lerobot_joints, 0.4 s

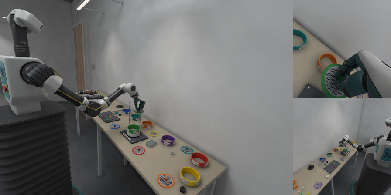R joints 43 8 75 0 -80 9, 642 -311 197, 0 0 -100, 98 -21 0, 5, tips 15 35 124, 24 55 126, 6 56 125, -10 43 56, -22 42 51. Torso joints 405. Base. Camera -223 -1033 609, 77 58 -26, 61 -79 7
{"j1.pos": 43.1, "j2.pos": 7.6, "j3.pos": 74.6, "j4.pos": 0.3, "j5.pos": -80.3, "j6.pos": 8.8, "grip.pos": 5, "thumb_x.pos": 14.9, "thumb_y.pos": 34.9, "thumb_z.pos": 124.3, "index_x.pos": 24.0, "index_y.pos": 54.7, "index_z.pos": 125.8, "middle_x.pos": 5.7, "middle_y.pos": 55.6, "middle_z.pos": 124.5, "ring_x.pos": -10.1, "ring_y.pos": 43.0, "ring_z.pos": 55.8, "little_x.pos": -21.8, "little_y.pos": 41.5, "little_z.pos": 51.2, "t1.pos": 404.6, "forward.pos": 0.0, "left.pos": 0.0, "turn_left.pos": 0.0}

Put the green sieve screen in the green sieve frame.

{"j1.pos": 27.7, "j2.pos": 14.4, "j3.pos": 89.0, "j4.pos": 5.6, "j5.pos": -80.0, "j6.pos": 12.5, "grip.pos": 0, "thumb_x.pos": 16.9, "thumb_y.pos": 47.0, "thumb_z.pos": 120.3, "index_x.pos": 22.4, "index_y.pos": 47.5, "index_z.pos": 123.3, "middle_x.pos": 6.0, "middle_y.pos": 51.6, "middle_z.pos": 122.9, "ring_x.pos": -10.4, "ring_y.pos": 42.6, "ring_z.pos": 56.0, "little_x.pos": -21.4, "little_y.pos": 41.5, "little_z.pos": 51.2, "t1.pos": 404.6, "forward.pos": 0.1, "left.pos": 0.0, "turn_left.pos": 0.0}
